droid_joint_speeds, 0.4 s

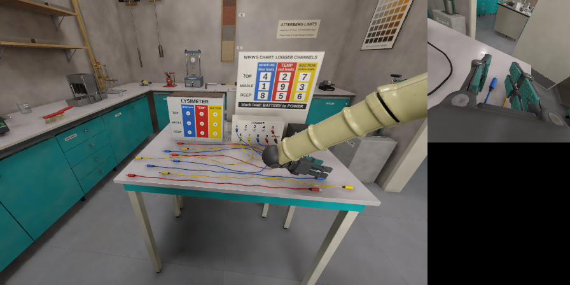R joints 136 23 26 114 76 99 145, 722 -374 910, 22 -92 -33, -97 -23 1, 39. Torso joints 442. Base. Camera 140 9 1318, 88 9 -47, 10 -99 0

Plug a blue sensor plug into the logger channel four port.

[-0.10, -0.02, -0.02, 0.01, -0.05, -0.03, 0.09, 0.77, 0.000, 0.000, 0.000, 0.000]
